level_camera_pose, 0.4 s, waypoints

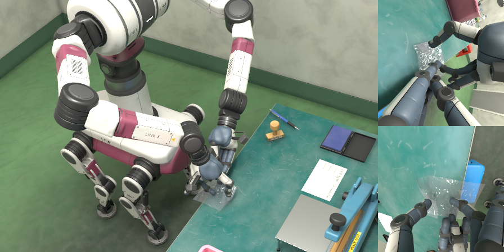R -56 1244 1000, 27 96 -7, -87 28 42, 36, tips 0 -28 145, 23 103 129, 0 25 147, -23 101 130. L -68 1224 1058, -33 53 -78, -65 -72 -22, 0, tips 0 -19 144, 23 -9 155, 0 -32 158, -23 -10 155. Camera 1268, -8 69 72, 99 12 0
R486811500527596493413528542036t500500500i500500500m500500500r500500500 L483806514467553422435428478000t500500500i500500500m500500500r500500500

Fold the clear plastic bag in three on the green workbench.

R487810499520598496412520544053t500497500i500499500m500513501r500501499 L483807514467553422435427478000t500482488m500519498
